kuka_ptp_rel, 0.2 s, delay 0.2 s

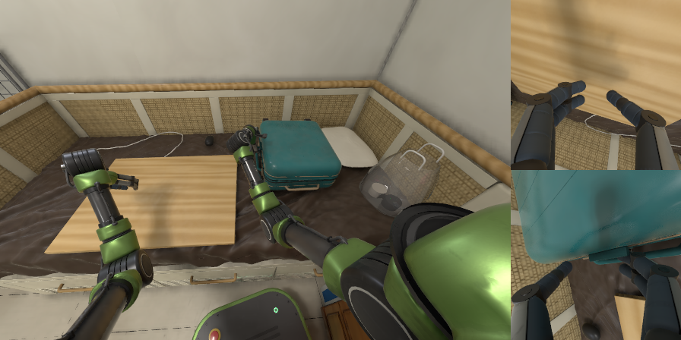R joints -9 38 79 -55 -60 -146, 798 -263 151, 39 -50 -78, -74 33 -58, 66, tips 0 -43 145, 12 37 146, -12 41 147. L joints 12 37 96 -17 -102 -114, 692 338 140, 32 -29 -90, 23 95 -22, 30, tips 0 24 145, 12 -23 146, -12 -23 146. Torso joints 216. Base. Head -18 46. Camera 111 -24 701, 66 -21 -72, -31 -95 0

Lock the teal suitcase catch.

R: PTP_REL {A1 0.01, A2 -0.25, A3 -0.26, A4 -0.25, A5 0.30, A6 0.48}
R: GRIP(65.0)
R: SET_index({index_x 0.0, index_y 1.5, index_z 0.1})
